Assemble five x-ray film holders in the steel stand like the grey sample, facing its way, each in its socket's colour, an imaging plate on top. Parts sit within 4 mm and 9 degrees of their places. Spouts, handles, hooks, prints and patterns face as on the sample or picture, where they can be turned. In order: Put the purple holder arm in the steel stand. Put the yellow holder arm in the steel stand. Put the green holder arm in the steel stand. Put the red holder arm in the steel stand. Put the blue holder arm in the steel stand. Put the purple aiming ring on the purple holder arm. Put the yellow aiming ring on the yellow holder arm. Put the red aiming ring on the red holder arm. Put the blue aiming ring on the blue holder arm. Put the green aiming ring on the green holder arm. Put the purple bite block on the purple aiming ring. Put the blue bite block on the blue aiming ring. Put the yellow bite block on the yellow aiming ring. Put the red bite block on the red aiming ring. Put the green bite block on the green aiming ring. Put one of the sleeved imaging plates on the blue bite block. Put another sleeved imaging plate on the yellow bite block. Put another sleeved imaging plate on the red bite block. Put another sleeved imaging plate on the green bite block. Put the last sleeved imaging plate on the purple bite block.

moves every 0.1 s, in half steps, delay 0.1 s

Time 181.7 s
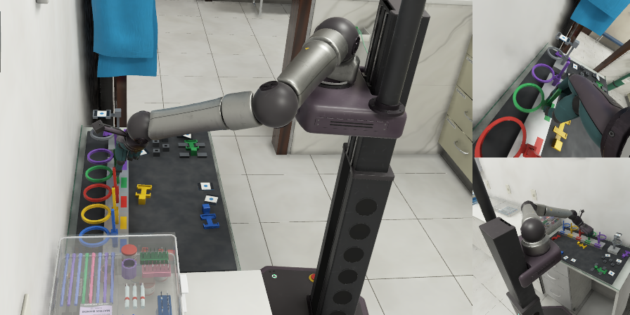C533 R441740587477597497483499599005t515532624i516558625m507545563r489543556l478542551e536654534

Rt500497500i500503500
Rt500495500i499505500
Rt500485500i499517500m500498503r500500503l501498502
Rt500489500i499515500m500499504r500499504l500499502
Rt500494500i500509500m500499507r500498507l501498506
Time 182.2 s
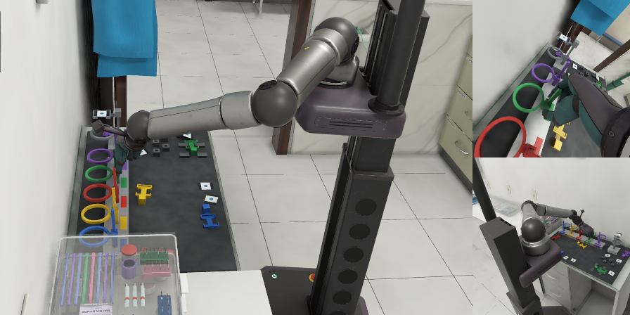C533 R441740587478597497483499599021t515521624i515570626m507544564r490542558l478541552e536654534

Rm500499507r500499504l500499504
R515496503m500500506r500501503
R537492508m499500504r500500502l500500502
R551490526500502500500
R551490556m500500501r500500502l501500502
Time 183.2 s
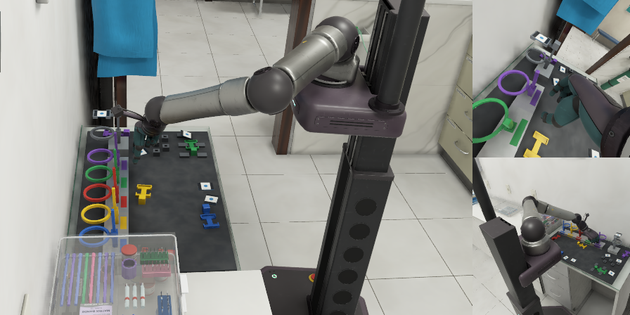C533 R451738608479598497486500599026t515518624i515575626m506543574r490541566l479539559e533646536

R493502639502508498500e413484570
R483502637500508498500e409494579
R470504634499508496500
R457504630500506498500
R449506630502506498500
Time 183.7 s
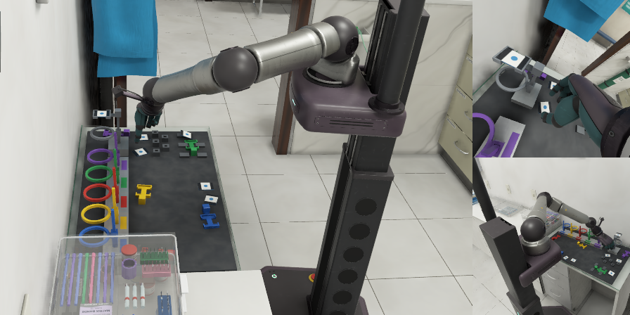C533 R448739637481598498492500600026t515518624i515575626m506543574r490540566l479539559e514643551

R447508622502506498500
R452514607500506498500
R464522579
R482536547
R494536520
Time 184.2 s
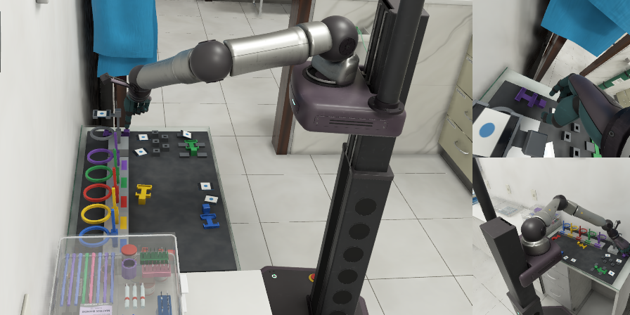C533 R438743660483599499495500600026t515518624i515575626m506543574r490540566l479539559e500648572

R501526506
hold
hold
hold
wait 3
R500508502t500512500i500488500
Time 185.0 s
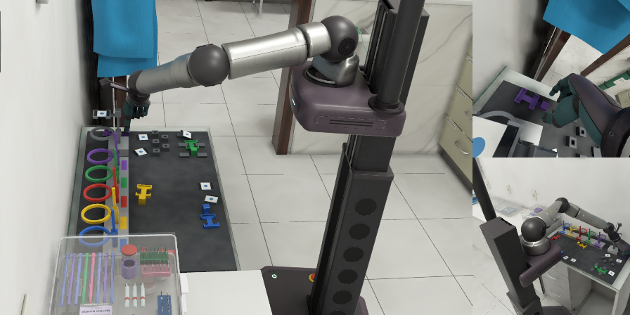C533 R437747661482598499495500600026t515518624i515575626m506543574r490540566l479539559e499652575

R500518500502500500500
R500528500t500511500i501487500e504538501
R500532500t500506500i500493500e505538503
R502528502t500503500e505530503
R502518502t500499500i500497499
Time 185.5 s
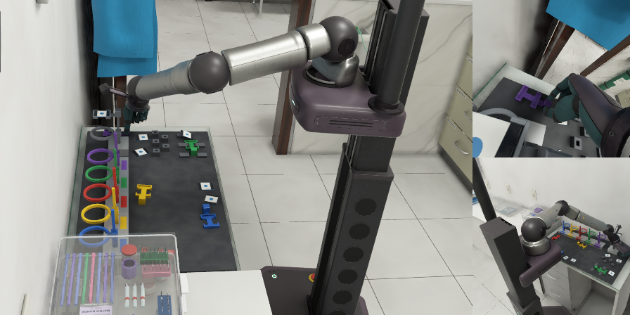C533 R437752661483599500495499600007t515531625i515561626m506543574r490540566l479539559e500657575

R502512502t501507498i502490497m500500499r500500499l500500499
Rt501514495i503484494m500500497r500500497l500500497
Rt501518494i503481493
Ri503482493m500500497r500500497l501501497
Rt501518494i503481493m500500497r500500497
Rm500500497l501501498
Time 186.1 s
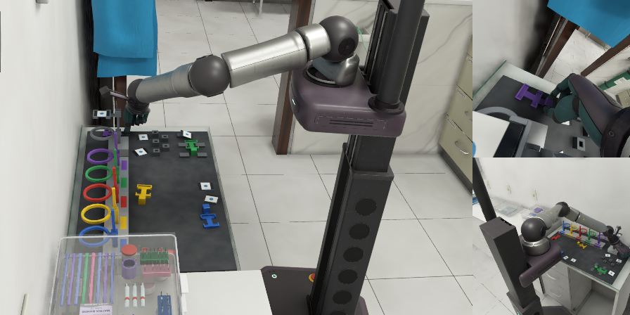C533 R437753661483598500495499600005t515531624i516559625m507543571r490540563l479540556e500659575

Rm500500497r500500497l500500498
hold
R502488500m500500497r500501497l500500498
R502466500
R500434500t502518494m500500497r500501498l500501498
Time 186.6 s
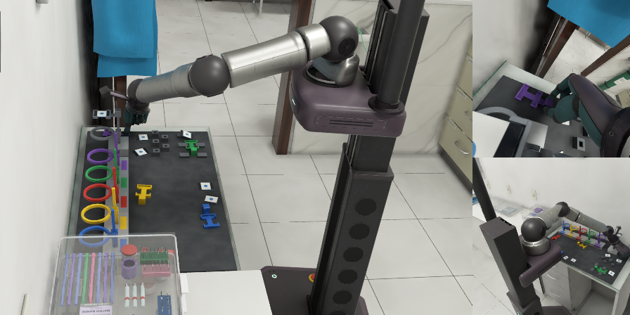C533 R437753661483599500495499600005t515531624i516559626m507544567r490540559l479540553e500659575

R500404502500498500500
R502384500500496498500
R503376497500496498500m500501498r500501499
R503380487500496498500e514418472
R502392471500496500500e522434462
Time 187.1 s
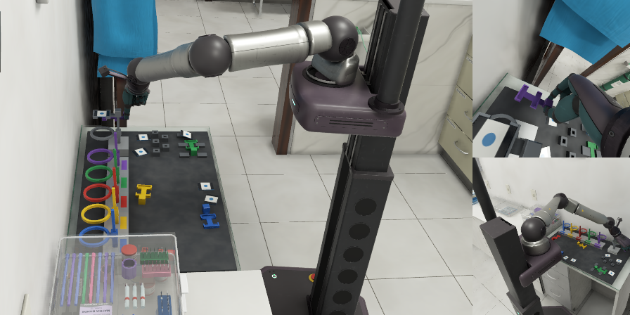C533 R437734660483599500494499600005t515531624i516558626m507544563r490541557l478541551e500643572

R501408447500494498500i503482493r500501499l500501500
R502422426502494498500
R502440405502494498500
R501454391
R501468383500494498500
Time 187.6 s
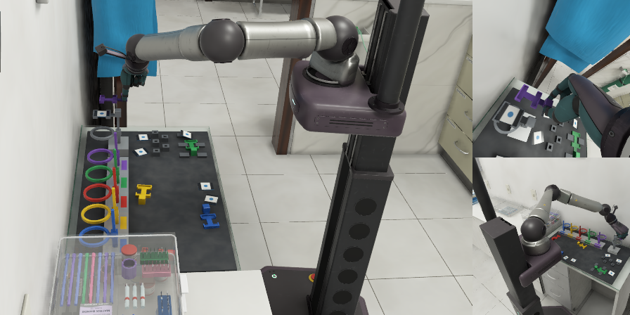C533 R437715649484599500490499599005t515531624i516559626m507545562r490543556l478542551e507631562

R500480377500494498500e558510430
R502490377500494498500
R501500375500494498500
R502510385
R500518404500496500500
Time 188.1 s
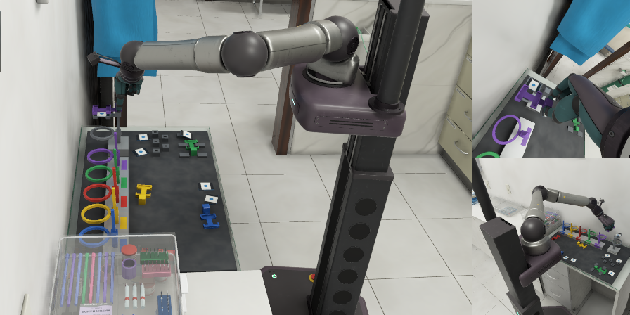C533 R437711622485599499486499599005t515531624i516559626m507545562r490543556l478542551e519632547

R502528434500496500500
R503536465
R501534485
R502524498
hold
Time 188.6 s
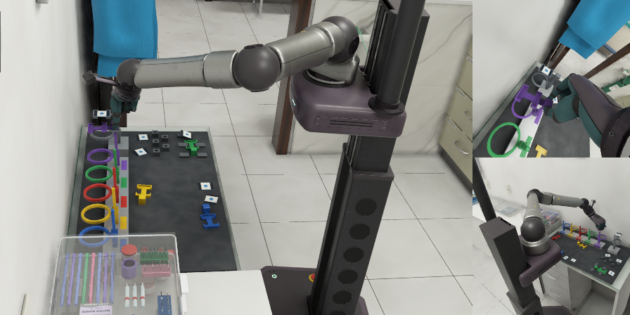C533 R437717608486599499483498599005t515531624i516559626m507545562r490543556l478542551e525637542

hold
R503498503
hold
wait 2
R502500502502502498500
R502504502503502497500
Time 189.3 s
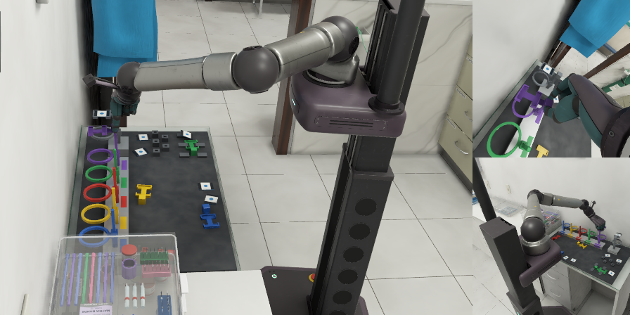C533 R437718608486599499483499599005t515531624i516559626m507545562r490543556l478542551e524637542

R503508503503502497500
R503512503
R503514503
R502516502e502522498
R502518502e500520498
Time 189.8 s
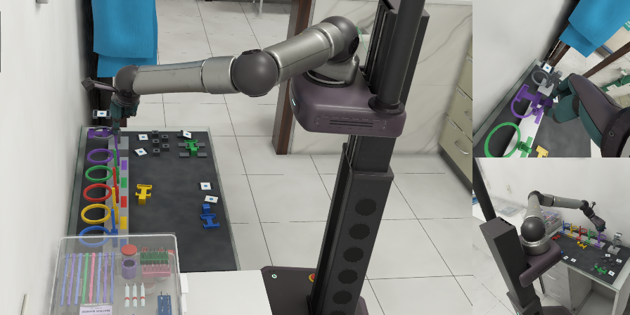C533 R437720609487599501484497599005t515531624i516559626m507545562r490543556l478542551e524640542

R504522501
R505526503
R505528503500500500500
R504526501
hold
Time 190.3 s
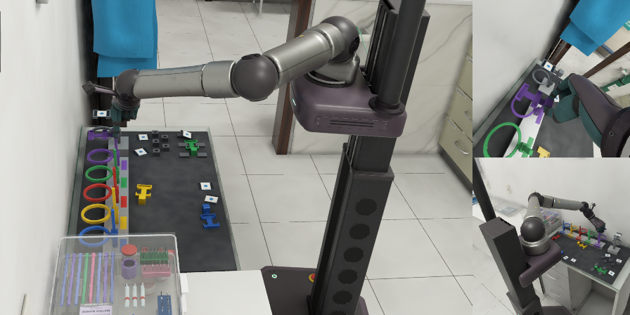C533 R437723609487599501484497599005t515532624i516559626m507545562r490543556l478542551e524643542

hold
R504512501
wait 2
R504506501t501509498i502491497
R502502502t500501500i500500501
R502500502t500498500i500502500
R502500502t500496500i499503500
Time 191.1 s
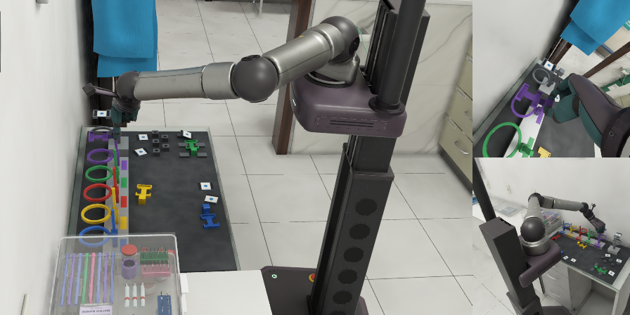C533 R437724609487599501484497599006t515531624i516560626m507545562r490543556l478542551e524643542

Rt500490500i499512499m500500502r500499502l500499501
Rt500486500i499515499m500499507r500497503l501498505
Rt500492500i500511499m500499505r500498506l500499503
Ri500504500m499500506r500499504l501498505
Rt500501500m499500506l501499504
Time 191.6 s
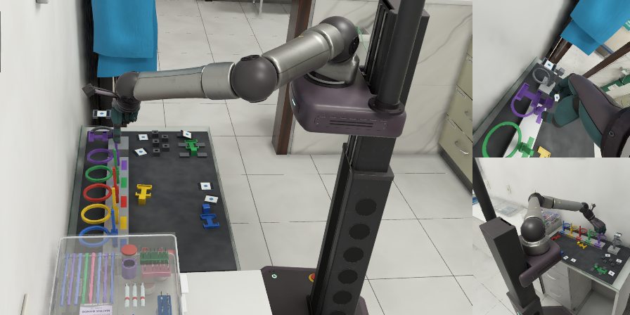C533 R437724609487599501484497599026t515518624i515574625m507544568r490540560l478540554e524643542

R502488502r500500502
R502466502r500500502l500500502
R511454495498494502500r500500502
R528458486498484502500m500500501r500500502l500500501
R546472476498472500500r500500502
